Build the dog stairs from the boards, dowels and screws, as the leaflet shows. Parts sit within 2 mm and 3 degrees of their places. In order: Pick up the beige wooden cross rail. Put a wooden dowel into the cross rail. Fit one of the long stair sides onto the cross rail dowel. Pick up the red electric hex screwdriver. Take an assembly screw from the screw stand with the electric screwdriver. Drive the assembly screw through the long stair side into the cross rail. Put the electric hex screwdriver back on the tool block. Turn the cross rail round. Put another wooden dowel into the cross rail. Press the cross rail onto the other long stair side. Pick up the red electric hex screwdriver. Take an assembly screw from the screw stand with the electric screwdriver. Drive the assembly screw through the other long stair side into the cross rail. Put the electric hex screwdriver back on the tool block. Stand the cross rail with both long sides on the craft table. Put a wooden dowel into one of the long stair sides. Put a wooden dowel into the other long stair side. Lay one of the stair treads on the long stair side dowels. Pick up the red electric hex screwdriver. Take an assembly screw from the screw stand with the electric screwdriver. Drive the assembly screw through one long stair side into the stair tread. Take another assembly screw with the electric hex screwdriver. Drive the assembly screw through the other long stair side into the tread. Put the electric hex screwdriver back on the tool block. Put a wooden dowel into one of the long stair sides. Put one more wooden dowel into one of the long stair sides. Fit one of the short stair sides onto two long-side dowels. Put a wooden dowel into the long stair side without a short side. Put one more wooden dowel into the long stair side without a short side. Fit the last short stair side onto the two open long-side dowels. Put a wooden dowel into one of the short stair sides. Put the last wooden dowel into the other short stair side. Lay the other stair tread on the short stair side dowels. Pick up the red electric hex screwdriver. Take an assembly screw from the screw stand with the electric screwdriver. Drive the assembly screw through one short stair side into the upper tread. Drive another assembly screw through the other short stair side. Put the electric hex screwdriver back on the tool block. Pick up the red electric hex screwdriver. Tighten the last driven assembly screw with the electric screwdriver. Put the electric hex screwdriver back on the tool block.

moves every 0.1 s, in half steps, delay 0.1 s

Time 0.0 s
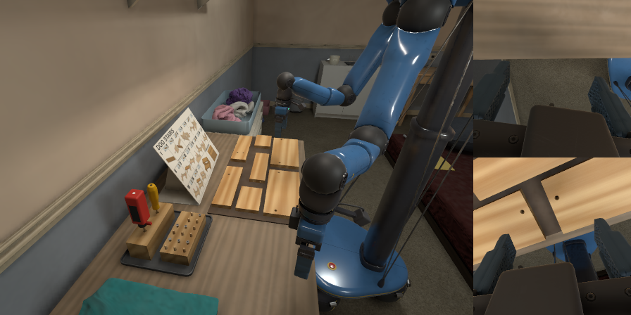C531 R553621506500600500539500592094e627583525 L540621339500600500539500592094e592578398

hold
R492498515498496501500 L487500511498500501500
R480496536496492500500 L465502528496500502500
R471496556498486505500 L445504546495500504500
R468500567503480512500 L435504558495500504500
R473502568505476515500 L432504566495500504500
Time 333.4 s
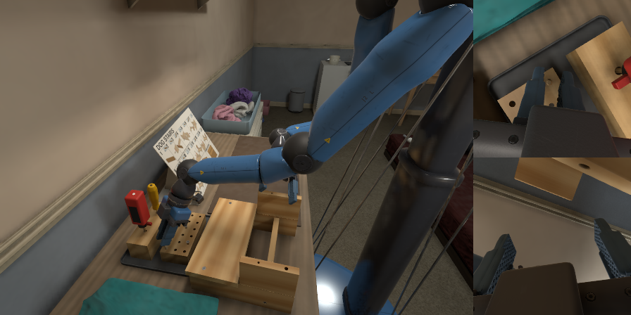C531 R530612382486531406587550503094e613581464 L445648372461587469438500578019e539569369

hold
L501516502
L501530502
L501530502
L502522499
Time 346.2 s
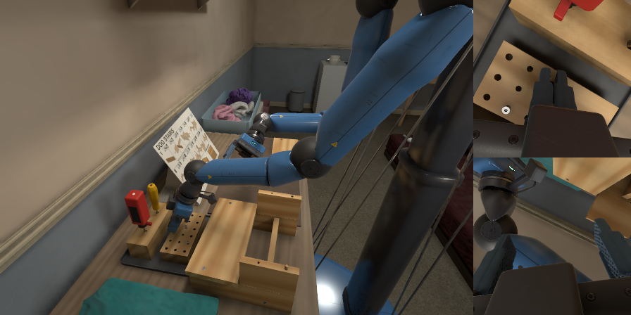C531 R500610408457539419580558486094e605581461 L448648388458590494485500599006e546573367

L523464502502526499500
L530470503500534500500
L537476502498536501500
L540478501497536504500
L542480500495536504500
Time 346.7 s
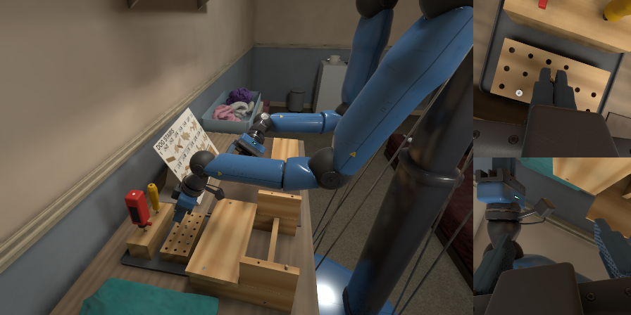C531 R500610408457539419580558486094e605581461 L456640389457590506513500599006e559578363

L547480500494536505500
L551482500494536505500
L554484501493536503500
L559484503493536503500
L563482503493536503500
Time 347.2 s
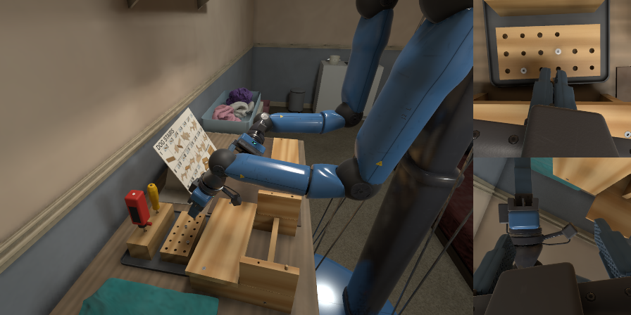C531 R500610408457539419580558486094e605581461 L468635389457589514543506590006e570580359

L566482504495534503500
L569482505495536503500
L572480507495536503500
L576478510496536500500
L580478510496536500500
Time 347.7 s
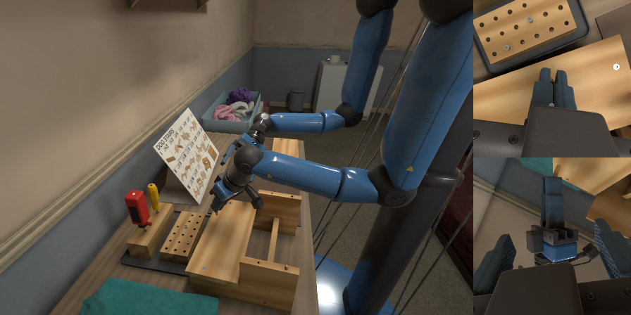C531 R500610408457539419580558486094e605581461 L489629390461589524572514568006e590581354

L581476512497536499500
L580474515498536496500
L580474515498538496500
L583474516500538496500
L581472517502536495500
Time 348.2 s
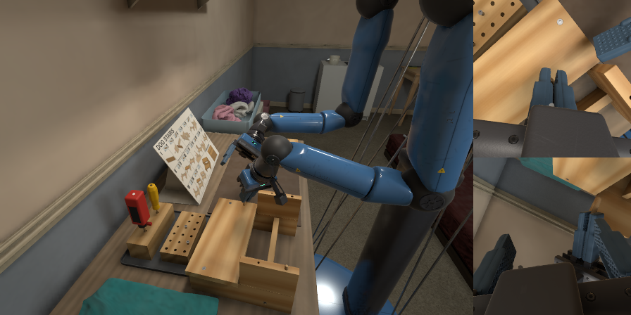C531 R500610408457539419580558486094e605581461 L509623393471590532590514541006e601579350

L579472517501536493500
L579474517503536492500
L578476516502536490500
L576476515501536488500
L570480513501534488500
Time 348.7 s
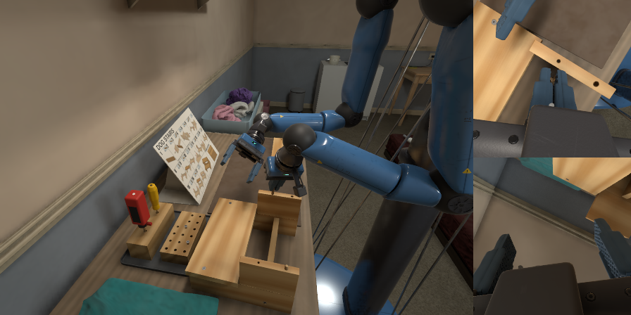C531 R500610408457539419580558486094e605581461 L531615398489591540599508508006e610577345

L563488512503532488500
L544510508502522490500
L524530504499512494500
L510524502
L503508501500502500500
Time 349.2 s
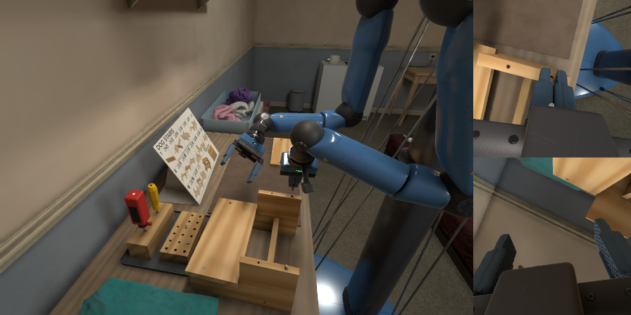C531 R500610408457539419580558486094e605581461 L545615400507591542599500484006e612576342

hold
hold
L499510498499500503500
L498520496496500506500
L499520498498500505500
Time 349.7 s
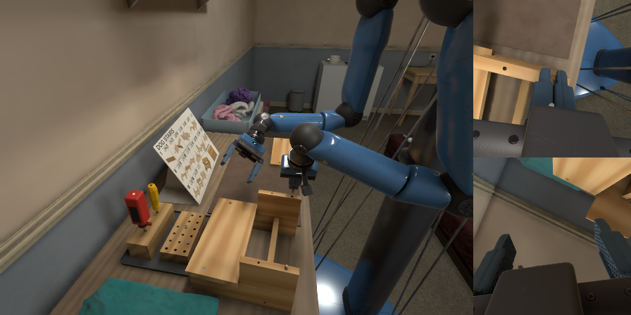C531 R500610408457539419580558486094e605581461 L546617400507591541599500483006e613575341

L500514500
L500510500
L500508500
L500506500
hold
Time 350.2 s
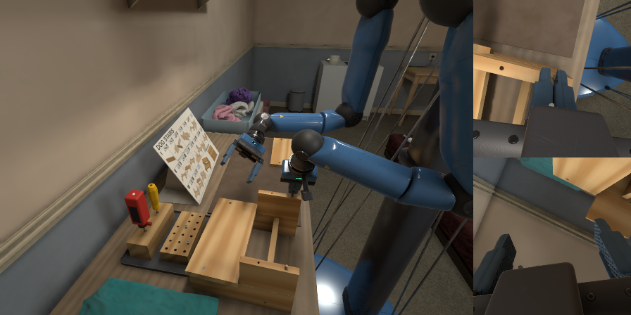C531 R500610408457539419580558486094e605581461 L546621400505591541599503483006e614575340

hold
L498512501
L500520500
L500522500
L498522501
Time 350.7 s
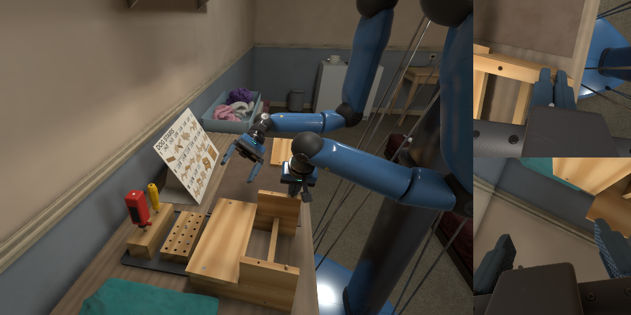C531 R500610408457539419580558486094e605581461 L546623400505591541598503483006e614575340

L498508501
L498498501497498499514
L498496501
L498494501500500500500
hold
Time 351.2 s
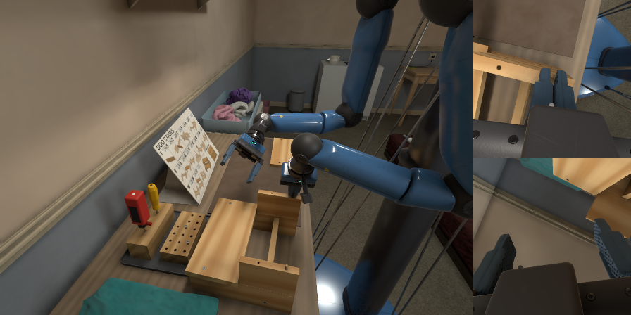C531 R500610408457539419580558486094e605581461 L546623400505591540599502484006e614575340

hold
hold
L500498500
L500482500
L503470501
